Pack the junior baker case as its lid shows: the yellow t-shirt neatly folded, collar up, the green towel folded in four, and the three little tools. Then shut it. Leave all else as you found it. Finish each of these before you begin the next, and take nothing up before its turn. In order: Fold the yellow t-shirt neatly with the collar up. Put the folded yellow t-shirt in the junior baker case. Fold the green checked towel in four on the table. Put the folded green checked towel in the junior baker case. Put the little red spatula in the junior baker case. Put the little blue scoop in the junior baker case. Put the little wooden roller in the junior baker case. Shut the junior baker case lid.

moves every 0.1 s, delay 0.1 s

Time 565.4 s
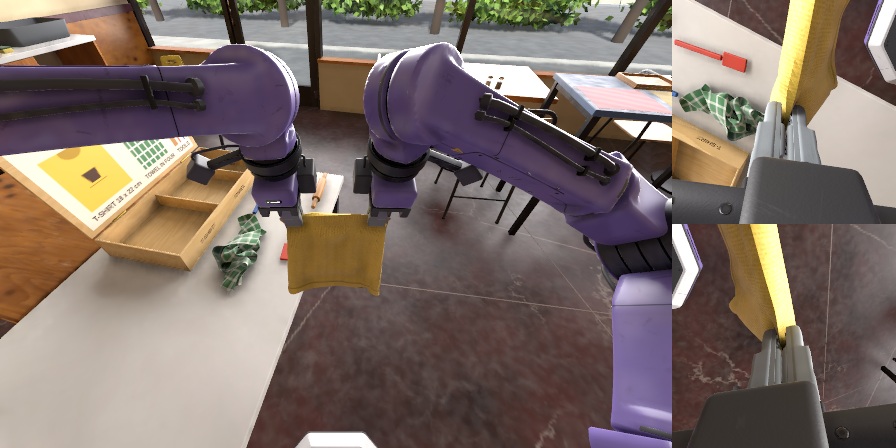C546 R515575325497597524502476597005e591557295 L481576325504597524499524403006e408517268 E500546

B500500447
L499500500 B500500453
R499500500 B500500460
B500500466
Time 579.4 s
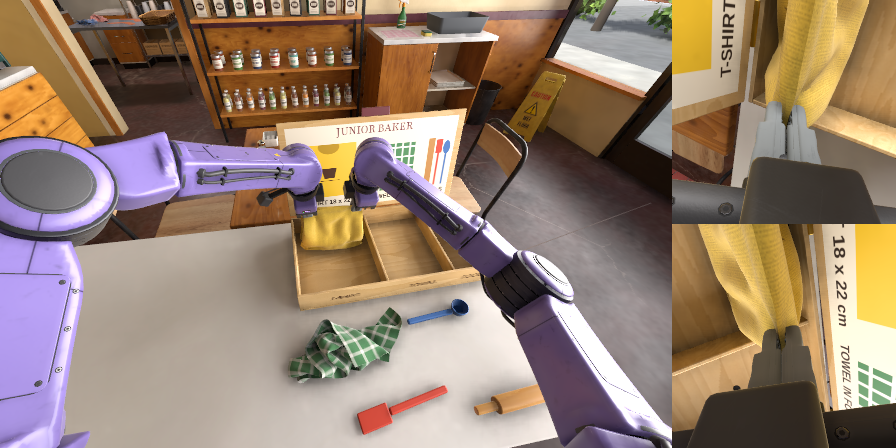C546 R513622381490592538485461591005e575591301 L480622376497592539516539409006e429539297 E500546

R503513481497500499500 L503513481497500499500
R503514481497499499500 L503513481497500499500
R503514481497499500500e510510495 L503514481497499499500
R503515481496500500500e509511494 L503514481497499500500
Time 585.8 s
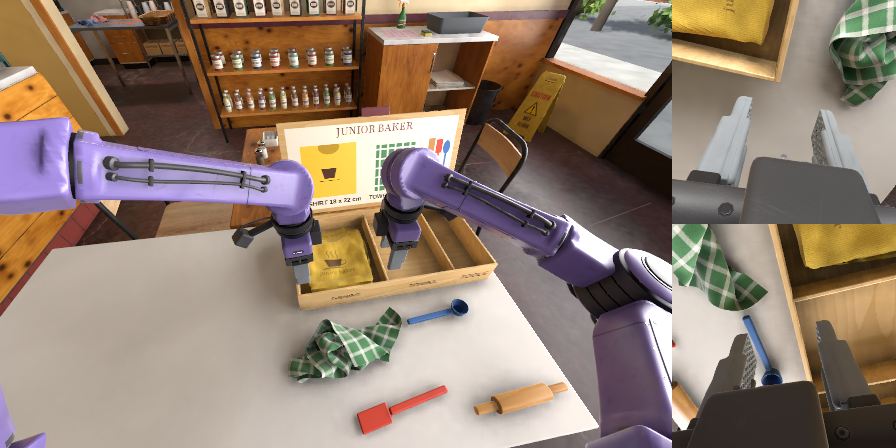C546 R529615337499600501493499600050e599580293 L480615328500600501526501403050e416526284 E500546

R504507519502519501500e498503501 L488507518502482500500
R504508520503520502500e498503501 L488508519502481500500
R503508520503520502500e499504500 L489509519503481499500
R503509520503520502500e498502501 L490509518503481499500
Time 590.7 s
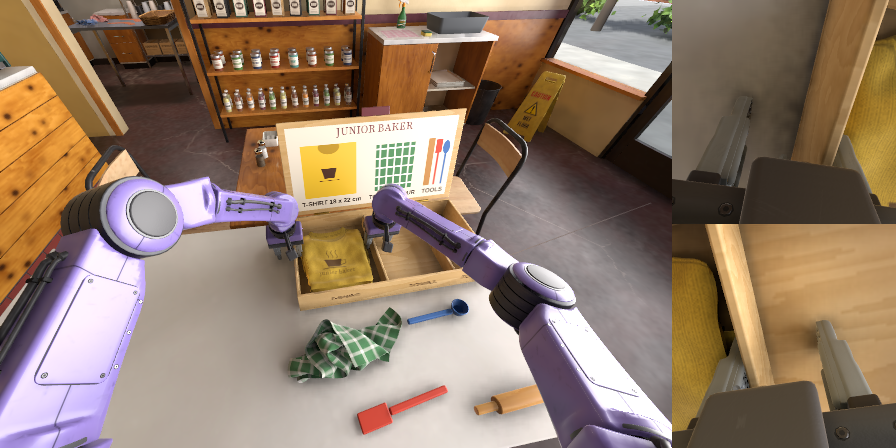C546 R531659382497598520599499517050e577596300 L463659371498599514599500517050e437554303 E500546

R497500499 L503500501
R495500499 L505500501
R495500499 L506500501
R494500499 L506500500
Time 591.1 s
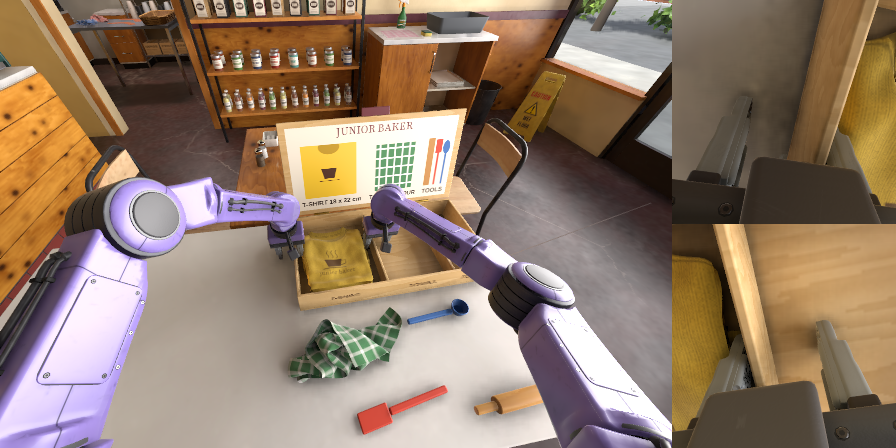C546 R530659381497598520599499517050e576596300 L465659372498599514599500517050e438554303 E500546

R494500499 L505499501
R494500499 L505499501
R495500499 L504500501
L504500500
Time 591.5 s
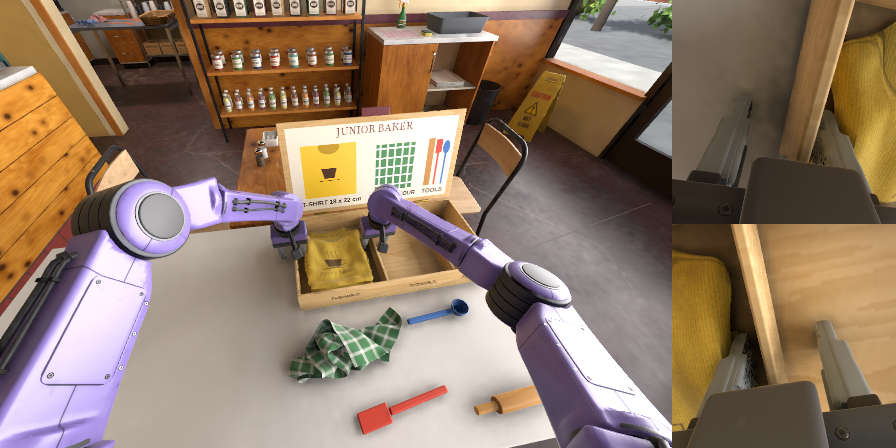C546 R528659381497598520599499517050e575595300 L467659372498599514599500517050e439555303 E500546

R498500500 L502500500
hold
hold
hold
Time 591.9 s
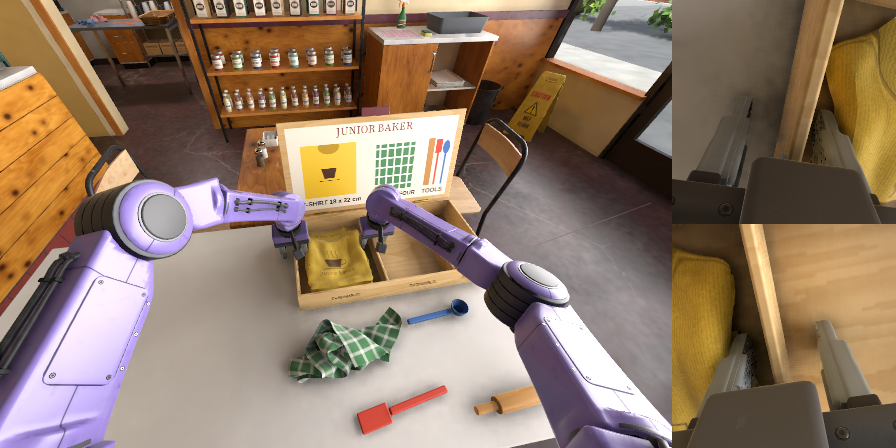C546 R527659381497598520599499517050e574595300 L467659372498599514599500517050e439555303 E500546

R504499500 L496499499
R508498501 L493498499
R509495501 L492494499
R506491500 L494490499
R503485499 L496485498
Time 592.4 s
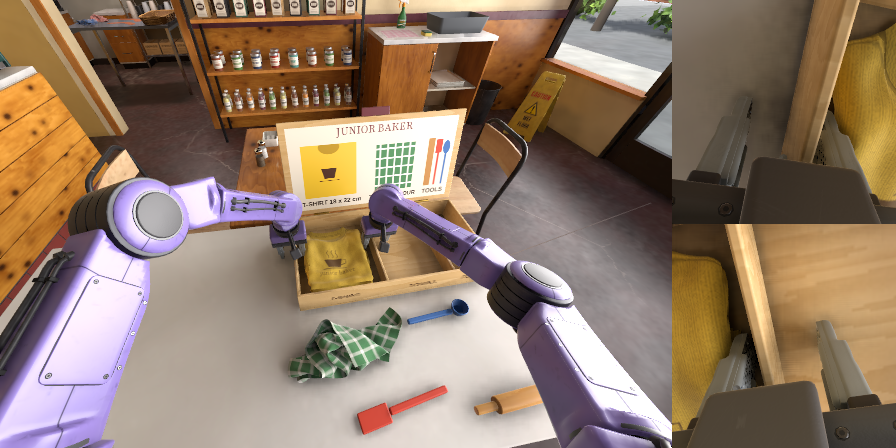C546 R529658381497598520599499517050e576595300 L465658372498599514599500517050e438553303 E500546

R502479498e507494500 L498480497
R502476498e507494499 L500477497
R501476497 L500476496
R501478496 L500477495
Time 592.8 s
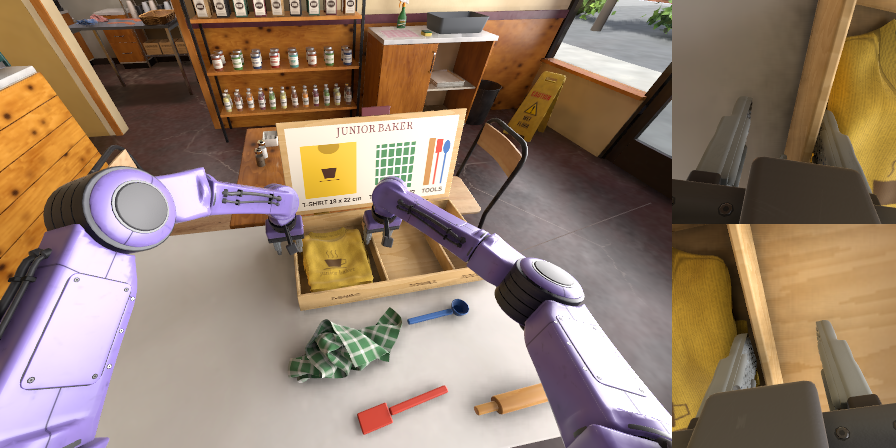C546 R530651381497598521599499517050e579592300 L465651371498599514599500517050e436547301 E500546

R501479494 L500479494
R501479493 L500480494
R501480492 L500480493
R502481491 L500480491e493485492
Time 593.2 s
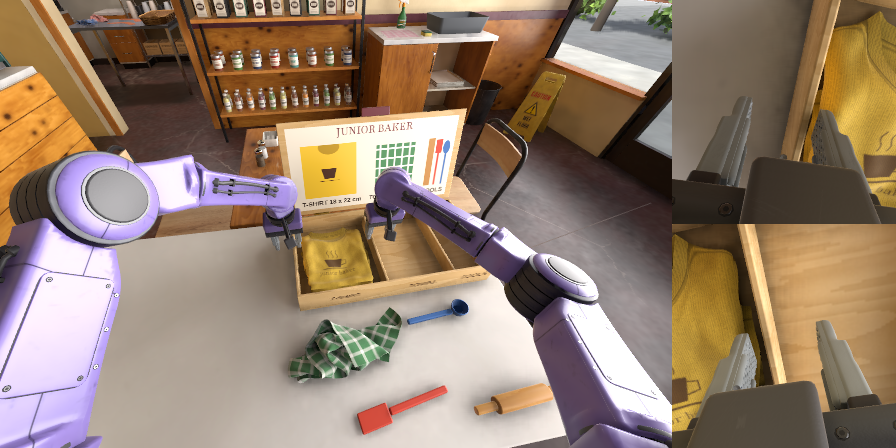C546 R530643379497598521599499517050e582589300 L465644369498599514599500517050e435541298 E500546

R501481490 L501480490
R502481489e511494497 L501482489
R501483489e509497497 L501483490
R502486491 L501486491
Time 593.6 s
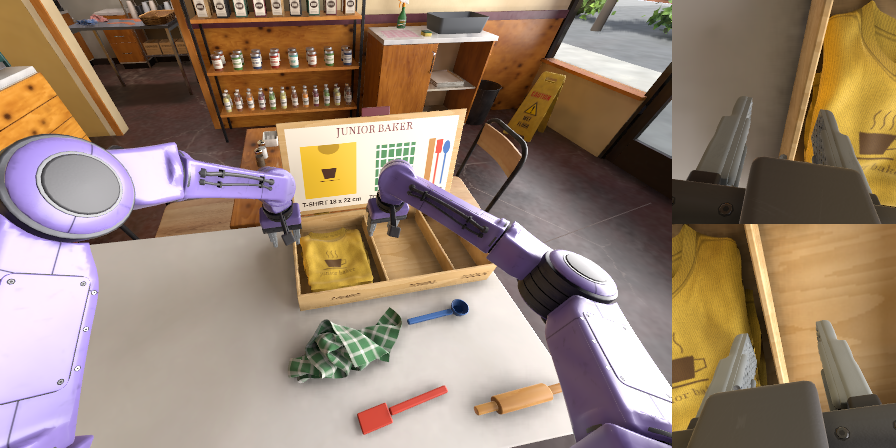C546 R531637375497598521599499517050e586586299 L465637365498599514599500517050e433536295 E500546

R501490492 L501489493
hold
R500497498
hold
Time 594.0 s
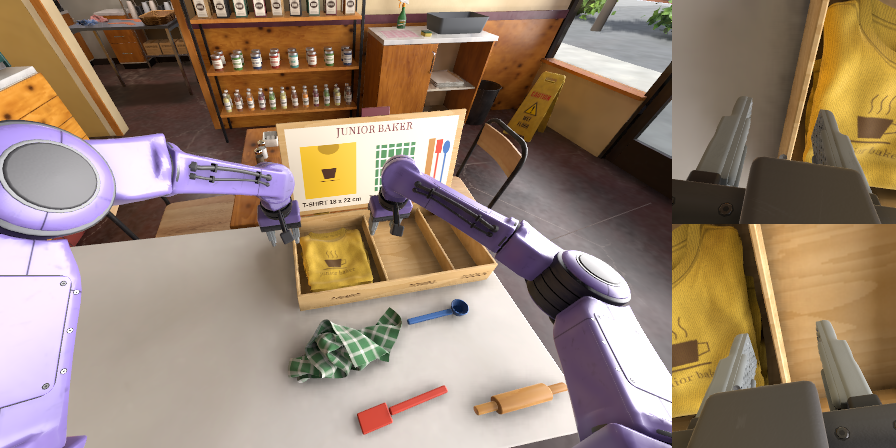C546 R531633373497598521599499517050e588586298 L465633363498599514599500517050e433533293 E500546

hold
hold
R500503502 L499503503
R501507504 L499507507
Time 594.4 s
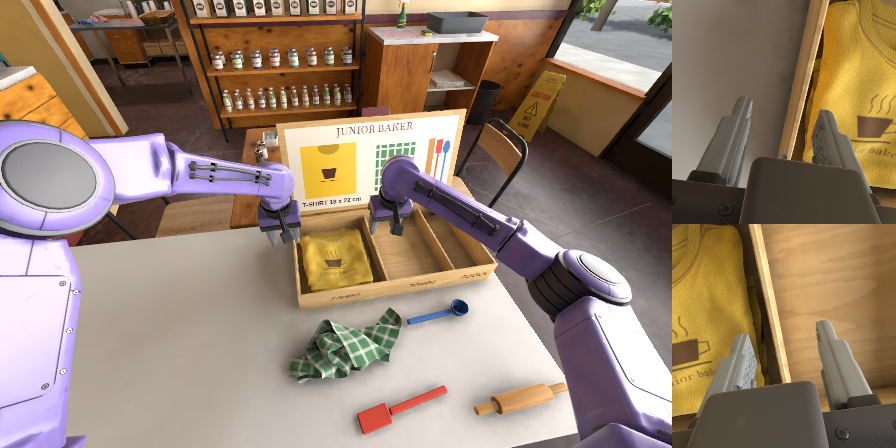C546 R531633373497598520599499517050e588586298 L465633363498599514599500517050e433534293 E500546

R501513507 L497512512
R501517508 L497517515
R501521509 L496520515
R500523508 L497523514
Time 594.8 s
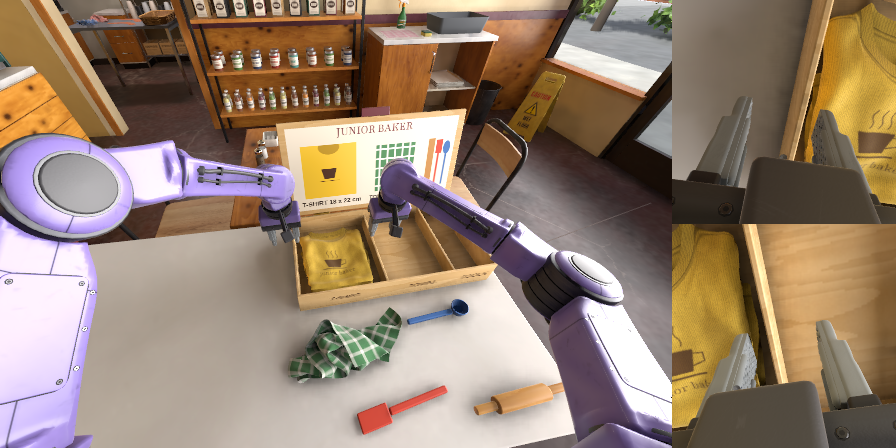C546 R532639375497598520599500517050e586587299 L464639368498599514599500517050e434539297 E500546

R500525507e492513500 L497524513
R500525506 L498526511
R500527505 L499527509
R499528504 L500528506
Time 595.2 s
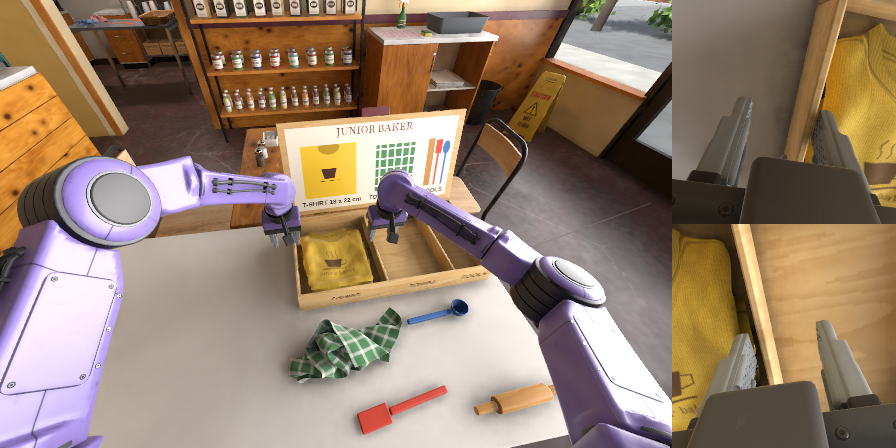C546 R532648378497598520598499517050e583592299 L463648372498599513599500517050e435548301 E500546

R499527502 L500527503
R500524501e496512498 L499525501
R500519500 L499520500
R501515500 L500515500
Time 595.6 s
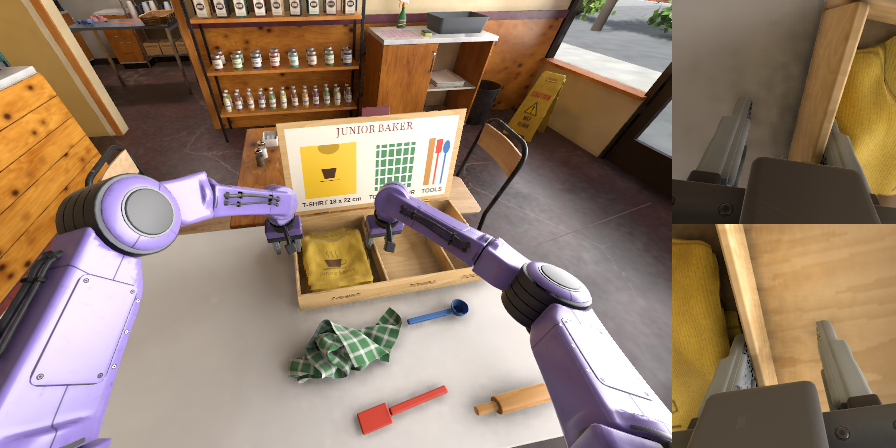C546 R531657379497598520598499517050e581595299 L463657373498599514599500517050e437554303 E500546

R500509500 L500509500
R500505500
hold
hold
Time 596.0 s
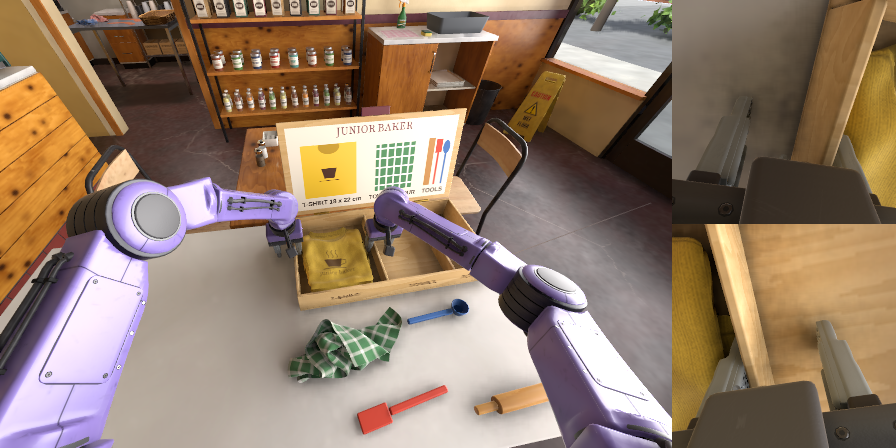C546 R531659379497598520599499517050e580596299 L463659373498599514599500517050e437555303 E500546

hold
L501500500
R498499500 L502500500
R496500499 L504500500
R495500499 L505500501
R494500499 L506500501
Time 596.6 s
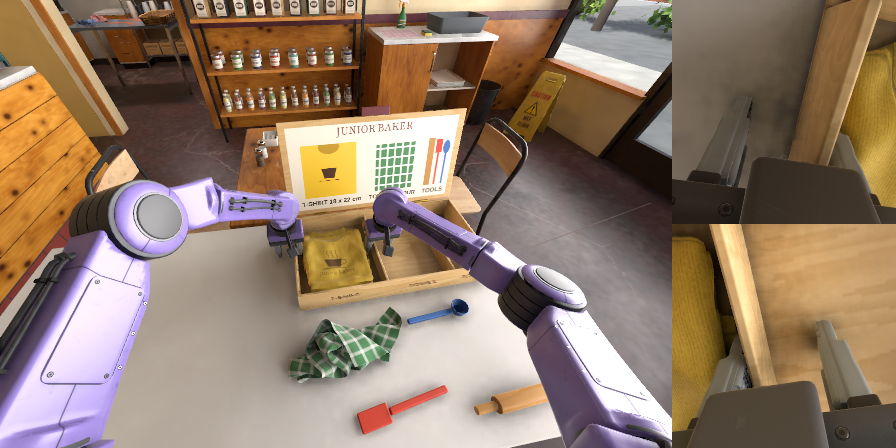C546 R530659378497598520599499517050e580596299 L464659373498599514599500517050e438555304 E500546

R494499499 L506500501
R493499499 L507500501
R494500499 L507500501
R493500499 L507500501
